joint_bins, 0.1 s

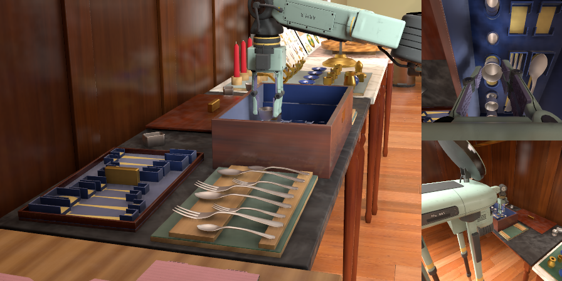R joints -90 101 76 110 75 99 68, 598 249 862, 0 0 -100, -100 0 0, 38. Torso joints 543. Base. Camera 267 1643 1197, 31 -91 -28, -95 -32 -2

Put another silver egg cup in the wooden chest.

128 128 129 128 128 128 128 71 128 128 128 128
